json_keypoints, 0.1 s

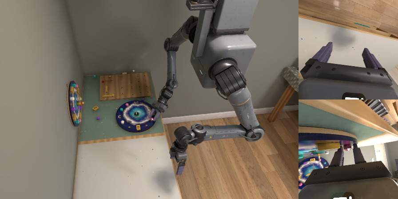R 299 -92 37, 60 60 -53, -71 71 1, 31. L 246 348 171, 9 18 -98, -7 98 18, 94. Base. Camera 499 887 1233, -12 -69 -71, -99 15 3
{"right": {"points": [227.1, -163.6, 100.6, 316.9, -110.0, 36.4, 280.7, -73.6, 36.7]}, "left": {"points": [234.8, 326.3, 288.7, 241.4, 404.2, 181.3, 250.0, 292.3, 161.2]}, "base": [0.0, 0.0, 0.000]}

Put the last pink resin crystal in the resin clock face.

{"right": {"points": [227.4, -163.5, 100.4, 320.1, -112.8, 36.1, 277.7, -70.3, 36.6]}, "left": {"points": [234.8, 326.5, 288.5, 241.4, 404.4, 181.1, 249.9, 292.5, 160.9]}}
